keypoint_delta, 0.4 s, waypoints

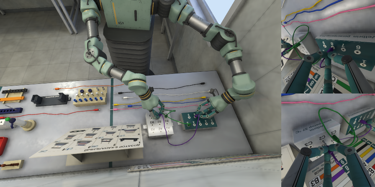R 95 665 206, 48 79 -38, 65 -61 -45, 4, tips 0 -8 142, 11 3 143, -10 3 143. L 333 687 218, -56 79 -25, 72 61 32, 2, tips 0 7 147, 9 -5 147, -8 -5 147. Base. Camera 777, 0 89 45, 100 0 0

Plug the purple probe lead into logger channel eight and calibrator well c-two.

R500503500494504504505495497t500500500i471496479m527497482 L502511501497497498504503501t500491497i490506496m510506496 B500500500
